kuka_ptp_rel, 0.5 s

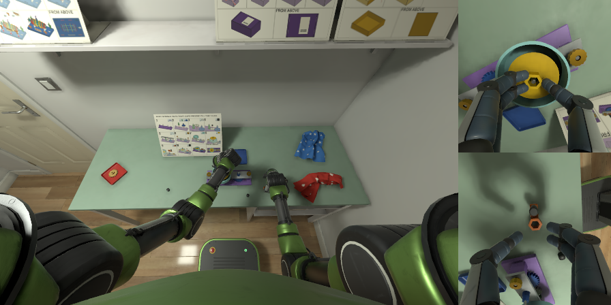R joints -1 -9 91 -11 -43 -163, 465 -229 863, 1 0 -100, -98 19 0, 38, tips 0 -28 145, 12 27 146, -12 27 147. L joints -29 18 64 -40 -83 -86, 539 48 890, 0 -1 -100, 50 87 -1, 19, tips 0 19 145, 12 -17 146, -12 -16 146. Torso joints 803. Base. Head 0 57. Camera 98 -1 1795, 54 0 -84, 0 -100 0

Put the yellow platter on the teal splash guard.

R: PTP_REL {A1 -0.03, A2 -0.41, A3 0.50, A4 -0.05, A5 0.05, A6 0.06}
R: GRIP(38.0)
L: PTP_REL {A1 -0.24, A2 -3.25, A3 7.11, A4 -0.25, A5 3.30, A6 -9.81}
L: GRIP(4.5)
SET_base({forward 0.3, left -0.1, turn_left -0.02})
